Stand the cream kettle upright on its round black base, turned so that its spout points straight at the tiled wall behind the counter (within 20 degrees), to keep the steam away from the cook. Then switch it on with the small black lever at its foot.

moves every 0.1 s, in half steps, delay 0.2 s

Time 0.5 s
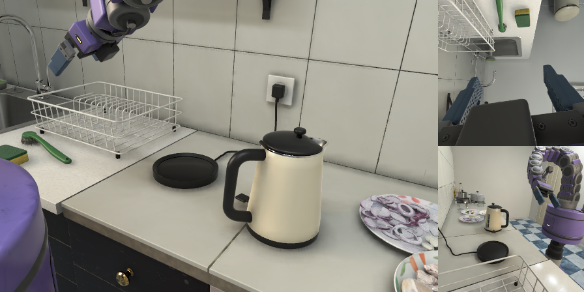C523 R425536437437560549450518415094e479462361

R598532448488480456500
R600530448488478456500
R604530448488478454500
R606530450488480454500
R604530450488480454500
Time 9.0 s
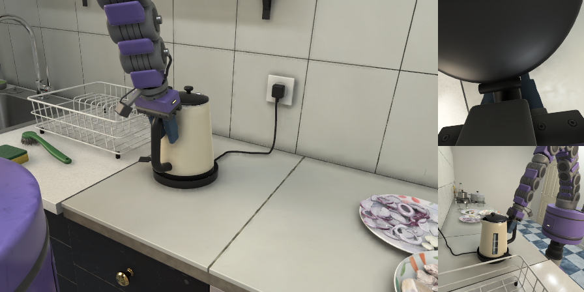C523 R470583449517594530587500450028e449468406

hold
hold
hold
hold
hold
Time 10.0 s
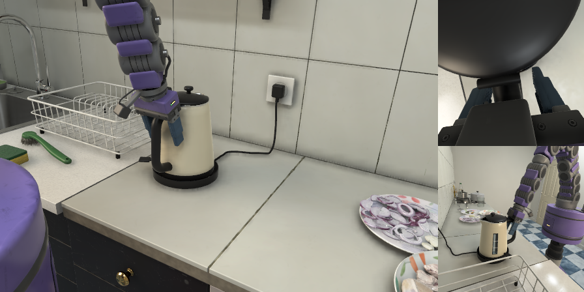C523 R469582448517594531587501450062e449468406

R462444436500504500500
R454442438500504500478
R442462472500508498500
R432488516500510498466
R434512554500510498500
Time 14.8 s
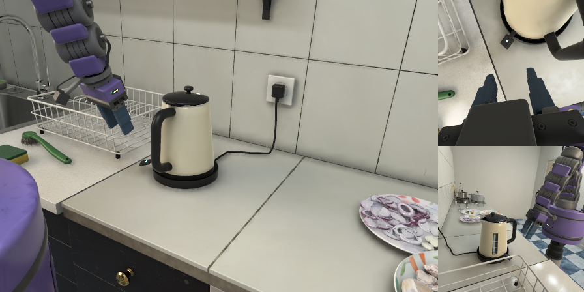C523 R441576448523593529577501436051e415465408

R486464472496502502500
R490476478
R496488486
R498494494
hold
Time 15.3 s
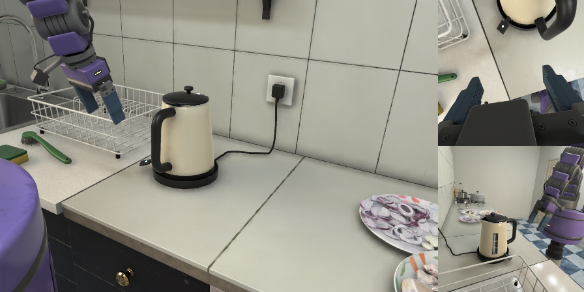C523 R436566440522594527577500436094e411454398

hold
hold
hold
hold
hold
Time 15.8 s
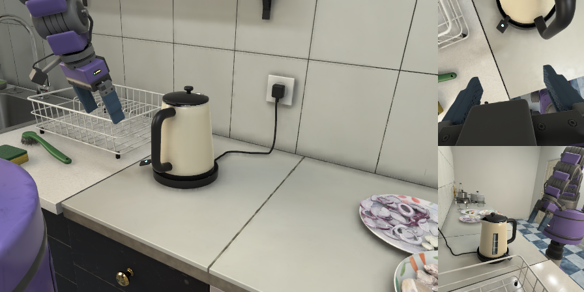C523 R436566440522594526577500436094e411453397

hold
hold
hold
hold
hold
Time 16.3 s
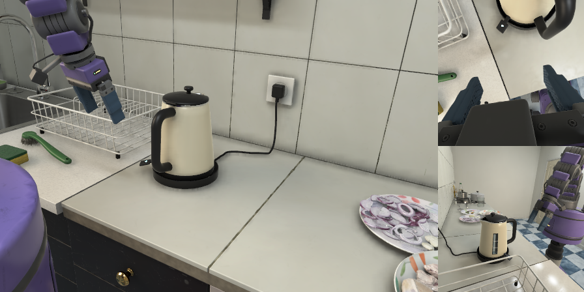C523 R436566440522594526577500436094e411453397

done
